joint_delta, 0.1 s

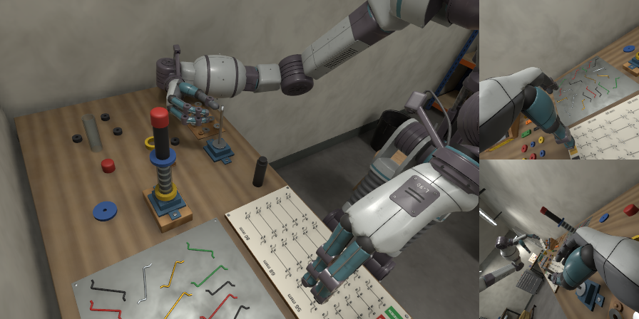R joints 20 33 16 78 121 -102 5, 510 -400 139, -48 88 0, 88 48 0, 30, tips 22 33 153, 29 83 154, 6 83 155. L joints 65 47 -49 132 41 -100 62, 584 143 256, 0 0 -100, -100 0 0, 119, tips 21 13 152, 30 -130 154, 6 -130 154. Torso joints 539. Base. Camera 874 216 644, -46 -56 -69, -83 55 11

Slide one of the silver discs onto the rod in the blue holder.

R507503498491499496497500t500500500i500500500m500500500 L500501501501501500500500 B500500500
